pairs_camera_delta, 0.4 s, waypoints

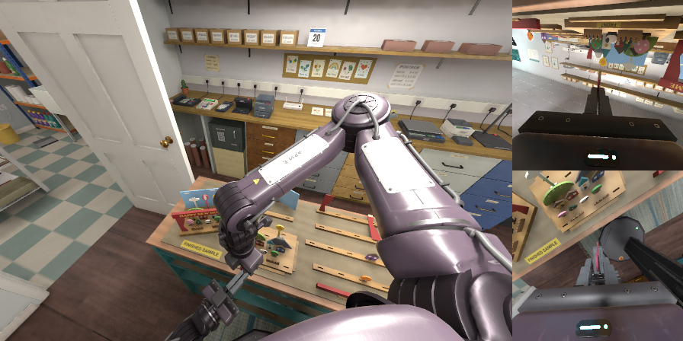R -37 280 515, 0 75 66, 73 45 -51, 19. L -40 339 564, 67 -49 56, -74 -44 51, 2. Base. Head -22 42. Camera 776, 0 -75 -66

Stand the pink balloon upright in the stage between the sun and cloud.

R: position x=+0 y=+0 z=+0 rotation rx=+0.3 ry=-0.6 rz=-0.5 grip=-19 | L: position x=+0 y=+1 z=+0 grip=-2 | base forward=+0 left=+0 turn_left=+0.0
